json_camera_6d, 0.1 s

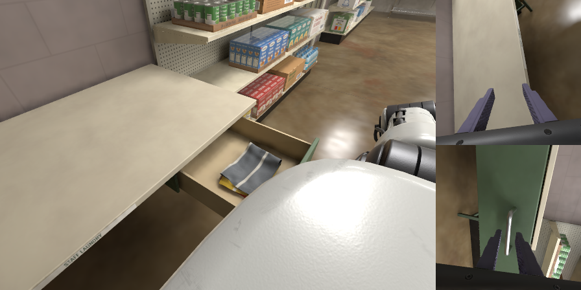R 307 157 703, -63 -24 74, -20 -86 -46, 30. L -408 250 191, -24 11 97, 63 77 7, 60. Base. Head -52 42. Camera 1332, 0 -74 -67
{"right": {"position": [0.307, 0.157, 0.703], "rotation": [-0.749, 0.440, -0.495, -0.205, -0.864, -0.459], "gripper": 0.030}, "left": {"position": [-0.408, 0.250, 0.191], "rotation": [0.737, -0.627, 0.253, 0.633, 0.771, 0.066], "gripper": 0.060}, "base": [0.000, 0.000, 0.000], "head": [-0.909, 0.733]}

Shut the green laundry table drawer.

{"right": {"position": [0.303, 0.156, 0.707], "rotation": [-0.749, 0.440, -0.495, -0.205, -0.865, -0.459], "gripper": 0.030}, "left": {"position": [-0.408, 0.250, 0.191], "rotation": [0.737, -0.627, 0.253, 0.633, 0.771, 0.066], "gripper": 0.060}, "base": [0.000, 0.000, 0.000], "head": [-0.908, 0.733]}
